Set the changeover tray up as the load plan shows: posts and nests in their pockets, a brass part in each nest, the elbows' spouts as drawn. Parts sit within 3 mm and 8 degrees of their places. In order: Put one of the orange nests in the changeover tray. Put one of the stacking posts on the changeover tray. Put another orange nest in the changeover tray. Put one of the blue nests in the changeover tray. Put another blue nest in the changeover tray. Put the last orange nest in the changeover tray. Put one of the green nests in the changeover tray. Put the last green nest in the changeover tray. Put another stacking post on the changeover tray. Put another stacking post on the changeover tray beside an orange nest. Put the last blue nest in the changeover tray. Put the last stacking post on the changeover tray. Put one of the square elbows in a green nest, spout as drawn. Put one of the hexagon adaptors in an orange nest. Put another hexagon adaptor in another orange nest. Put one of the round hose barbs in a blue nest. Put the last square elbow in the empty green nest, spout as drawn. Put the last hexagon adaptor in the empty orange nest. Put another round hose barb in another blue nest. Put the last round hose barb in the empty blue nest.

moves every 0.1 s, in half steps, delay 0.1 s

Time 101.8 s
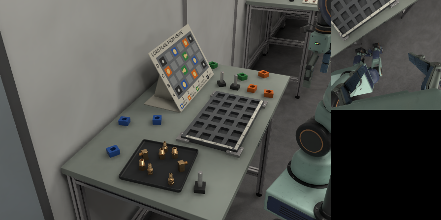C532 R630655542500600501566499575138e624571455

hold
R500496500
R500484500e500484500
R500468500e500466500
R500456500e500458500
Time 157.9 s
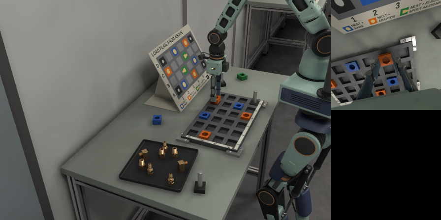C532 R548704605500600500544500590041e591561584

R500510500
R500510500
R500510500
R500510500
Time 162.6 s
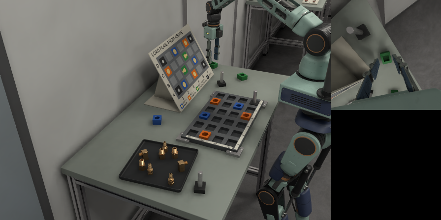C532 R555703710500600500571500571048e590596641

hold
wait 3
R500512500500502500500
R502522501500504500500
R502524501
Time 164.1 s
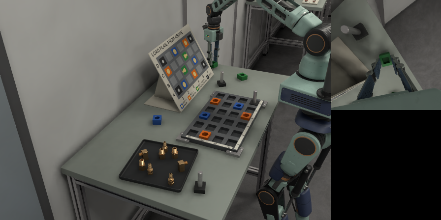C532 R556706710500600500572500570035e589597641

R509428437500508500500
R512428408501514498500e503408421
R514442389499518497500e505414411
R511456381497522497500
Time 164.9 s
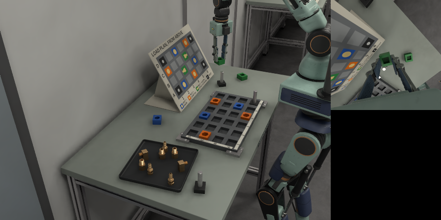C532 R560685667499600501588501547035e595564610

R492492373499542497500
R488498372498544499500
R485504375498546499500
R482510376500546500500
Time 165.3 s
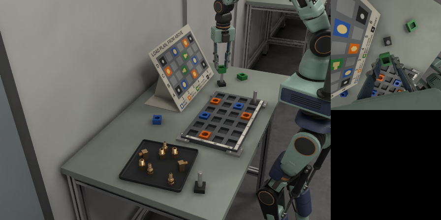C532 R558684639500600500599500516035e600556592

R481518375500546500500
R480526377500546500500
R479534379500546500500
R483540380500542500500
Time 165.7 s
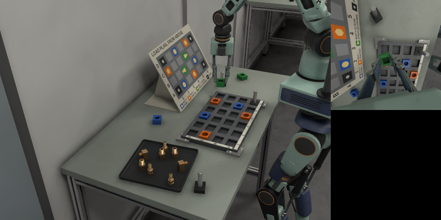C532 R554689612500600501598500481035e602554578

R489544385499536502500
R495544403499526502500e484518446
R501542425497518501500
R501536455497510501500
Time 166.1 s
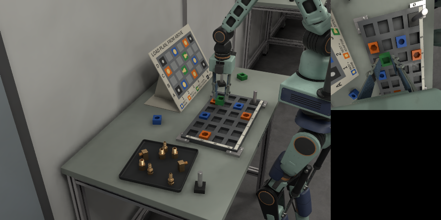C532 R553698588500600501591500459035e598558564

R501528481
R500514494
hold
hold
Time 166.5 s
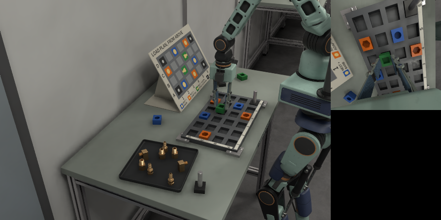C532 R553703584500600500590500456035e595561561

hold
R503502499
R505506498
R503510497
R500510500
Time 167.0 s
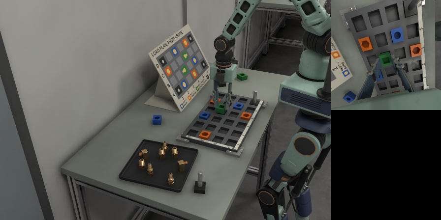C532 R553704583500600500590500456035e595561562

R499508502
R500508500
R500510500
R500510500
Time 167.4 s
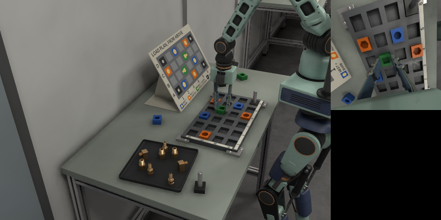C532 R553706583500600500590500456035e593562562

R500508500
R500508500
hold
hold
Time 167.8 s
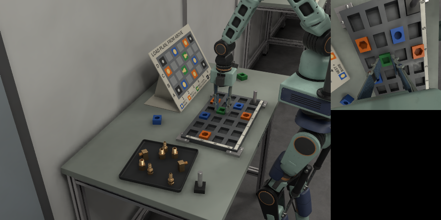C532 R553708583500600500590500456035e592563562

R500502500501500498510
R500502500501500498507
hold
hold
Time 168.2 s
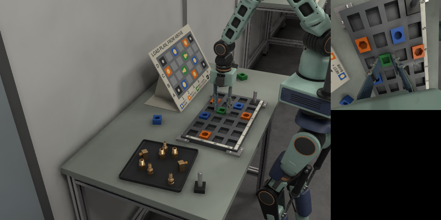C532 R553708583500600500590500456042e591563562

R500498500
R501484503
R506466511500498500500
R519452543500492500500
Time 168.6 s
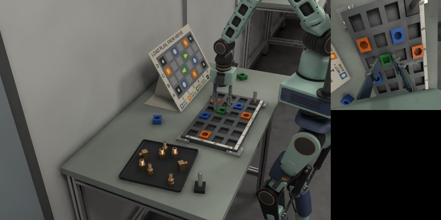C532 R553705584500600500590500456042e592563562

R531448576500484500500
R540460601498476499500
R544476618500470500500
R546490623501462498500
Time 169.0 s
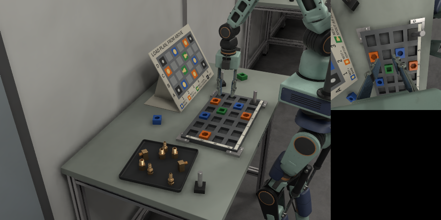C532 R561696602500600500595500470042e601555571

R546498623501458498506
R548504624501454498500
R549508622499452497500e495512574
R551510623498452499500e496516576
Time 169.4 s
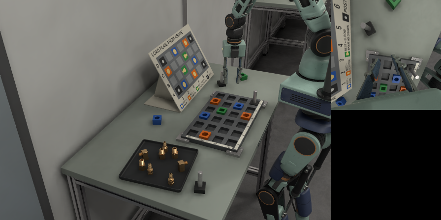C532 R571696629500600500600500502042e602555588

R551512621500454500500e501516581
R553514617502458501500e505518582
R554518614502460501500e509524582
R550522599500468500500
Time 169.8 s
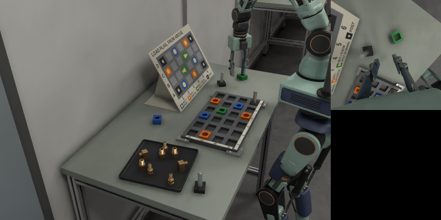C532 R582698656500600500594500535048e602558606

R541522578500480500500
R527520550502488501500
R515518526
R505512509
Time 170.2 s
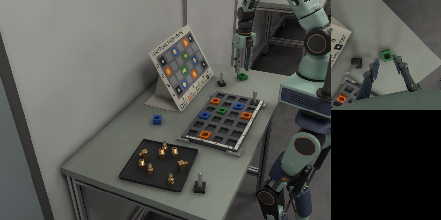C532 R589703671500600499588501548048e604564621

hold
hold
R500498500
R500502500
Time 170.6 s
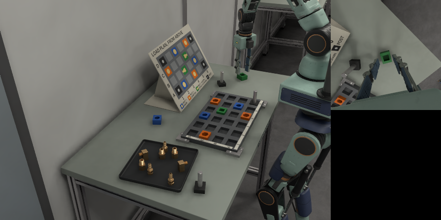C532 R590704672500600500588500548048e604565622

R500512500
R502522501
R501522503
R500518500500500500476
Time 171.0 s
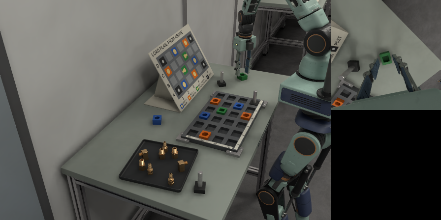C532 R590707672500600500588500548048e603566623

R500510500
hold
hold
hold
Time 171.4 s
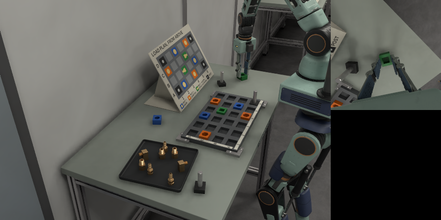C532 R590709672500600500588500548035e602568625

hold
R498498499
R497486497
R494472489
R484460461501504498500
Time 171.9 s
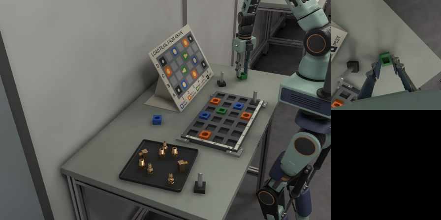C532 R589707672500600500588500548035e603567624

R472458428501508498500
R460464403501512498500
R457472391500514500500
R456480386500516500500
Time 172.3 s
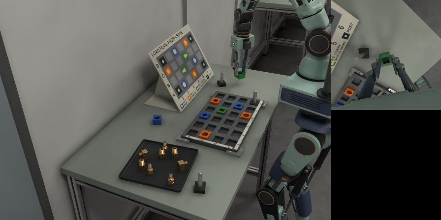C532 R583699654500600501591499542035e603559610

R459482385498520499500
R459486385498524499500
R461488386500526500500
R463490381500532500500
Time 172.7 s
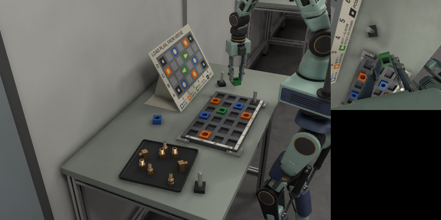C532 R574695629500600501596499526035e604554593

R463492381499536502500
R463494381499540502500
R467498382497542501500
R470502379497544501500
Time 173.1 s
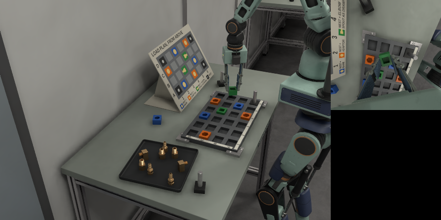C532 R566694602500600501600500499035e607552577

R472506380499542502500
R474514381499540502500
R476520386499538502500
R482526404499528502500
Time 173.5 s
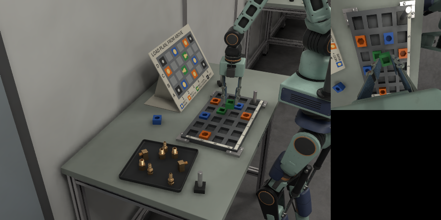C532 R561696576500600501595500468035e607553563

R488532426499518502500
R493530460497510501500
R496524483
R499512497
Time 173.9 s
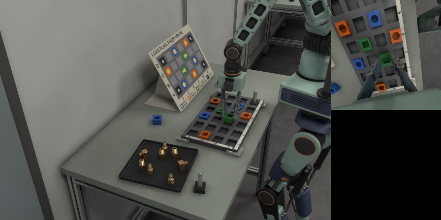C532 R559702562500600501590500456035e604558552

R500504500500500500500
hold
R499500502
hold
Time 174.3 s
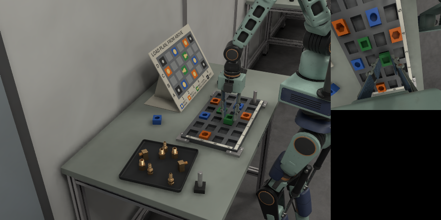C532 R559703562500600500590500456035e602559552

hold
hold
R499502502
R498506504
R499508502
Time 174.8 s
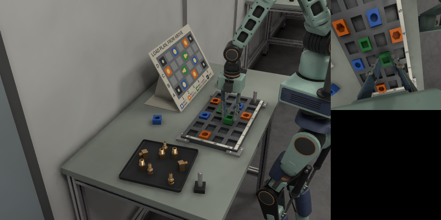C532 R559704562500600501590500456035e602559552

R500508500
R500510500
R500510500
R500510500
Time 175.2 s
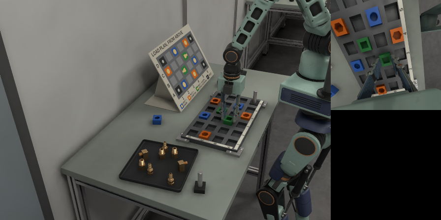C532 R558706562500600500590500456035e600560552

R500508500
R500508500
R500508500
hold
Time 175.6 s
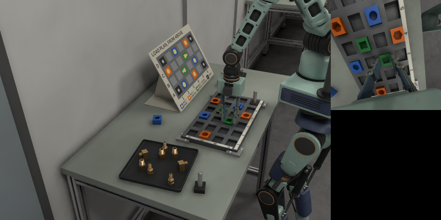C532 R558708562500600500590500456035e598562552

hold
R500500500
hold
hold
hold
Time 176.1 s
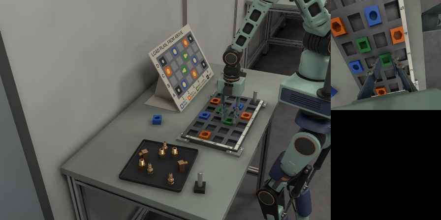C532 R558708562500600500590500456035e598561552

R500500500500500500510
R500500500500500500507
hold
hold
R499496502
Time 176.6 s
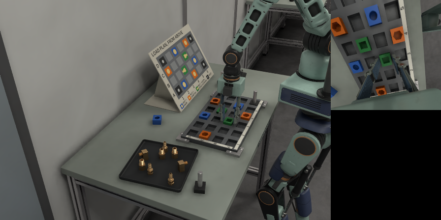C532 R558708562500600500590500456042e598561552

R498482504
R500466520500496500500
R500454556500486500500
R498452592498476499500
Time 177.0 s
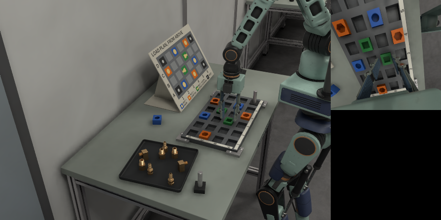C532 R558704564500600500591500457042e601559554

R502460616499464497500
R504468625501454498500
R505474623501448498500
R505476628498442499486
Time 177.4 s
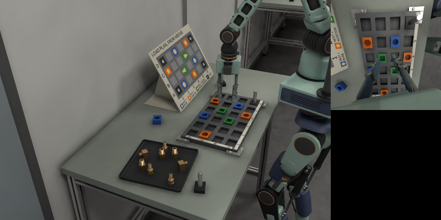C532 R558695588500600500598500482042e604554569

R507478629498438499500
R508480631501434498500
R508482627500434500500
R508486627500438500500e491512559
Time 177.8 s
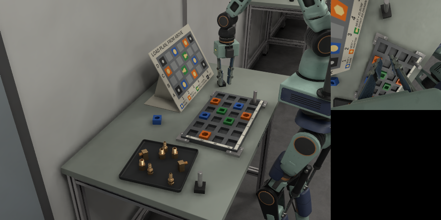C532 R559689617500600499596500528028e604553585

R508490627500442500500e484516558
R506496620502450501500
R506506606502462501500
R504516580502476501500
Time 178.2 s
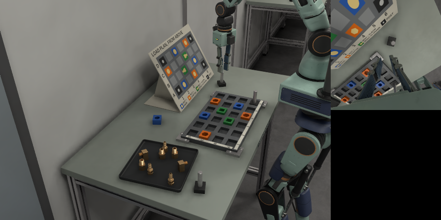C532 R561687644500600499575500566028e602556599

R502522546502488501500
R501520518502494501500
R500510504
hold
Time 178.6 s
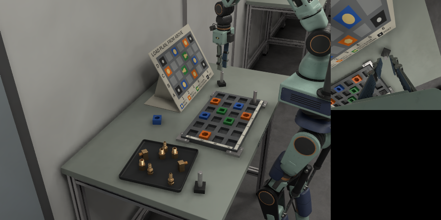C532 R561691656500600500566500575028e599561607

hold
R500514500
R499528497
R499538497
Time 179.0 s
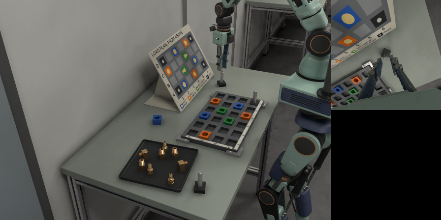C532 R561692656500600500566500575028e598561607

R500540500
R502532501
R500518500500502500479
R501508498
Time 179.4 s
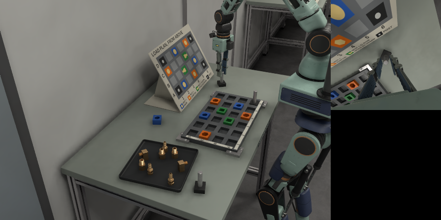C532 R561700656500600500566500575028e595565610

hold
hold
R500500500
hold
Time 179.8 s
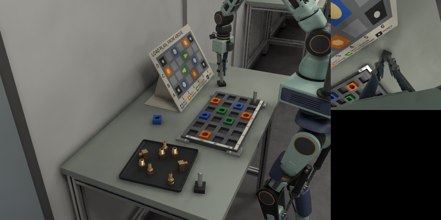C532 R561701656500600500567500574015e594565611

R500498500
R498486499
R499474493500502500500
R494462472500512500500
R491456444500524500500
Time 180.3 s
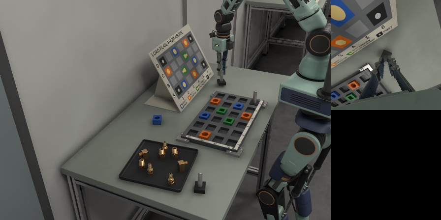C532 R561698656500600500567500574015e595564609

R486460420501540498500
R483470400501554498500
R481482395501556498500
R481492399500554500500
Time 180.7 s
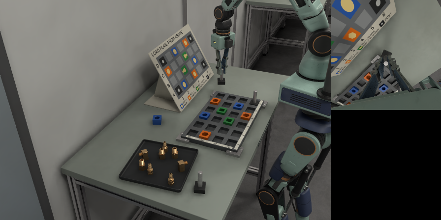C532 R558690639500600500586500552015e599557595

R486510420500542500500
R491524444500526500500
R494528472498512499500
R499522491
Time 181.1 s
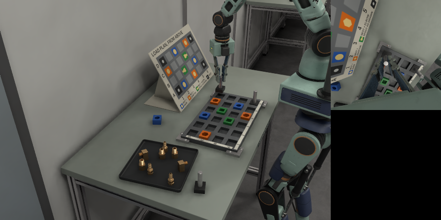C532 R555692621500600501597500523015e599556585

R500512500499502502500
hold
R501500498
hold
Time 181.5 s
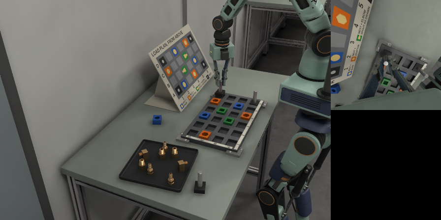C532 R555695620500600500598500521015e597557585

hold
R500502500
R501506498
R501508498
R500510500
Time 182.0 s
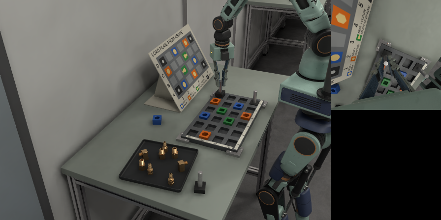C532 R555696619500600500598500521015e596557585

R500510500
R500510500
R500508500
R500508500
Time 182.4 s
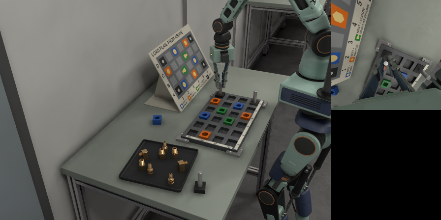C532 R555698619500600500598500521015e595558586

R500510500
R500510500
hold
hold
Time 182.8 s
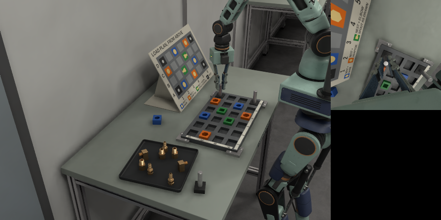C532 R555700620500600500598500521015e594559586

R501502498500500500510
R501502498500500500507
hold
hold
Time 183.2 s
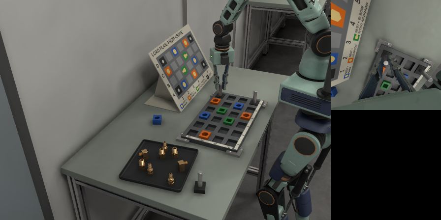C532 R555700619500600500598500521024e594560586

R499496502
R499484502
R499464502
R497436507
